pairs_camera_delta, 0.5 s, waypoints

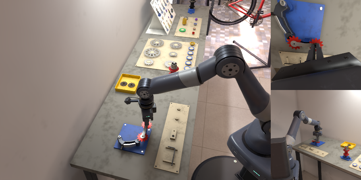R 55 157 1089, 5 73 68, -11 -67 73, 6. Base. Camera 929, -4 -74 -67

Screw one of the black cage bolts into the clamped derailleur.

position x=+0 y=+0 z=+0 rotation rx=+0.0 ry=+1.1 rz=+1.0 grip=+10 | base forward=+0 left=+0 turn_left=+0.0
